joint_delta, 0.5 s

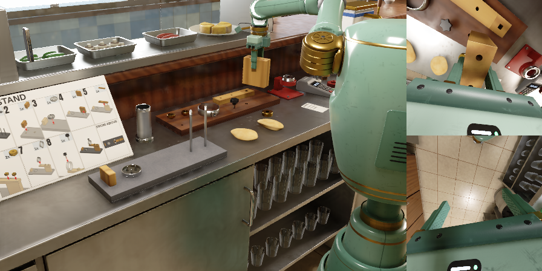R joints 4 137 5 126 154 -78 63, 335 -339 1182, 0 0 -100, 22 98 0, 110. L joints 115 -13 111 83 41 92 -25, 497 440 1091, 0 0 -100, 92 -40 0, 40. Torso joints 380. Base. Camera -1147 356 1557, 89 16 -43, 18 -98 1

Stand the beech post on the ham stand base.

R502500500500501499500500 L579505426744473491471486 B500500500
